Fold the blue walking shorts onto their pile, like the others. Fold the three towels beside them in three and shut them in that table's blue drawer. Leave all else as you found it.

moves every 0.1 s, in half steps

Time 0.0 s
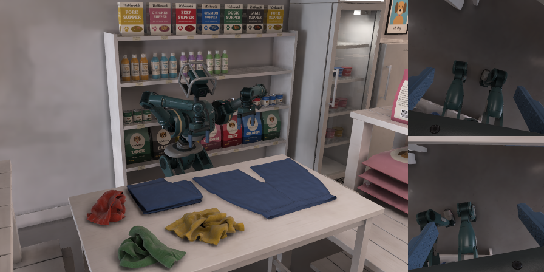C519 R496674733501600500424500435110e424616754 L567666790499600500423500436110e598624857

hold
R500494500 L500494500
R500482500e500482500 L500482500e500482500
R500466500e500464500 L500466500e500464500
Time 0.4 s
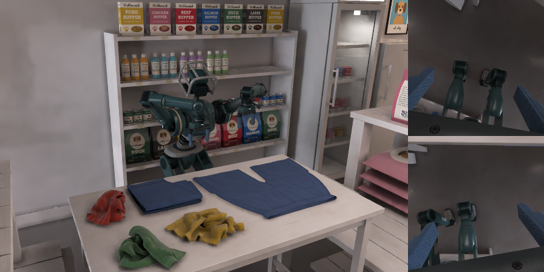C519 R496671733501600500424500435110e424615754 L567664790499600500423499436110e598622857

R500452500e500454500 L500452500e500454500
R500446500e500454503 L500446500e498454499
R500450500e500456503 L500452500e498456499
R500456500e500458500 L500456500e500458500
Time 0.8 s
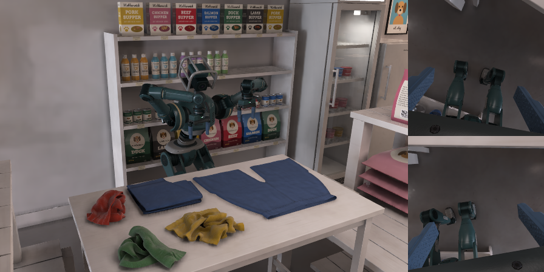C519 R496661733501600500424500435110e424605754 L567653790499600500423500436110e598613857

R500460500e500458500 L500458500e500458500
R500462500e501458498 L500462500e500458500
R500474500e500462497 L500474500e504464501
Le503480500
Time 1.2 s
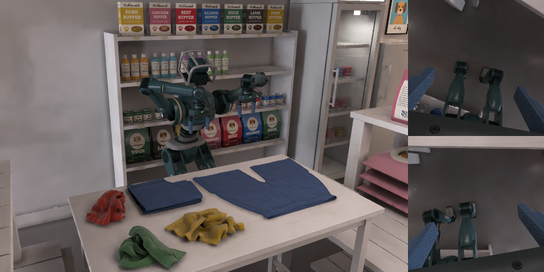C519 R496654733501600500424500435110e424597754 L567646790499600500423499436110e598604857

hold
hold
hold
hold
hold
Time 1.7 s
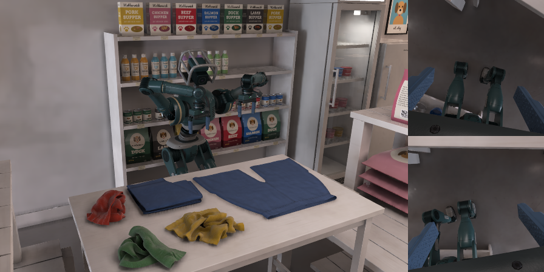C519 R496654733501600500424500435110e424596754 L567646790499600500423500436110e598604857

B501498501
B503495501
B504492502
B506489503
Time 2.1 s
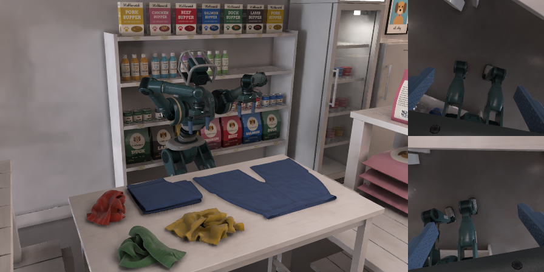C519 R496654731500600500424500435110e424596752 L567646788499600500424499435110e597604856

B507486504
B509482504
B511480505
L498500499 B512477506
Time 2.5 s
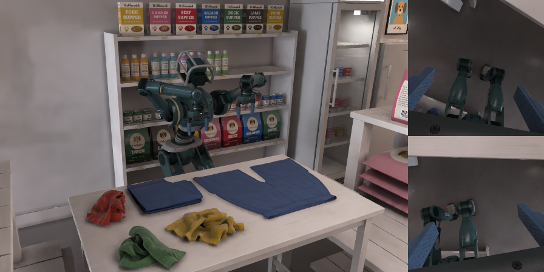C519 R494654724501600500425500434110e422596744 L565646782499600500424500434110e594604850

B514475507
B515472508
B516470508
B517468508
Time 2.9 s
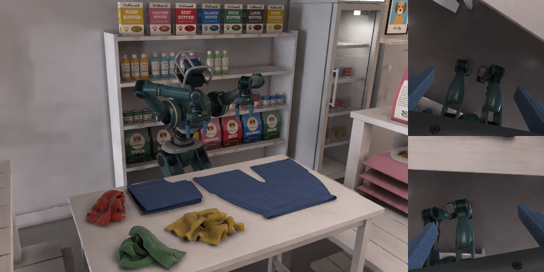C519 R493654712500600500426500432110e420596730 L562646772499600500426499433110e590604840

B518466509
B519465510
B520463510
B520462510
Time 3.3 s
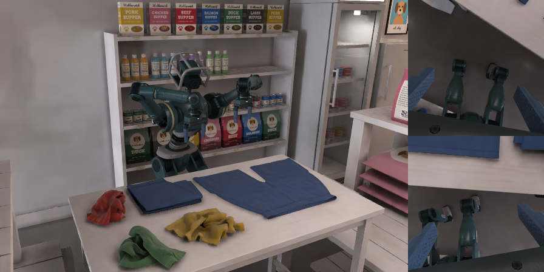C519 R491654697501600500428500430110e417596713 L558646758499600500428499431110e584604828

B521461510
B521460510
B522459511
B522459511
